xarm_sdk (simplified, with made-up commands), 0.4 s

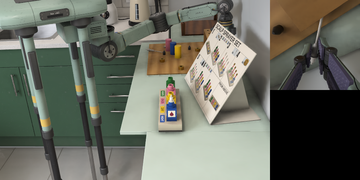R 841 -199 935, 4 -8 -100, 87 49 0, 12. Base. Camera -245 -1577 1585, 33 83 -44, 91 -40 -7
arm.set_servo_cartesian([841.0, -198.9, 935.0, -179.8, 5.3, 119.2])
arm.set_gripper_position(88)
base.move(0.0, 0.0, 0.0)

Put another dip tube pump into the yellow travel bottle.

arm.set_servo_cartesian([846.6, -215.3, 937.4, -180.1, 6.8, 119.2])
arm.set_gripper_position(0)
base.move(0.0, 0.1, 0.0)
